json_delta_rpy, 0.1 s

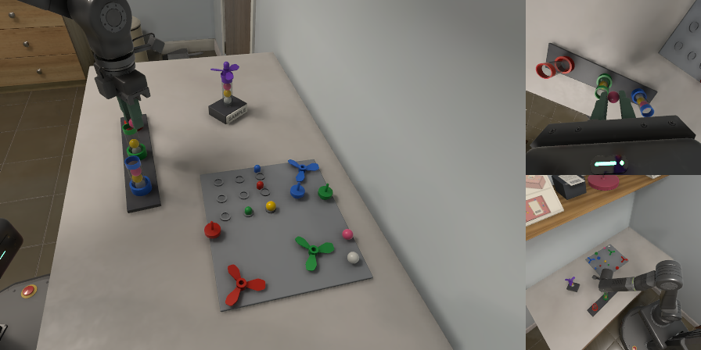R 386 323 129, 0 -1 -100, 78 -63 1, 21. Base. Camera 670 -244 573, 1 69 -72, 100 4 5

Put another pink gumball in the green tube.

{"arm": {"position": {"x": -5.8, "y": 3.2, "z": -5.1}, "grip": 0.15}}
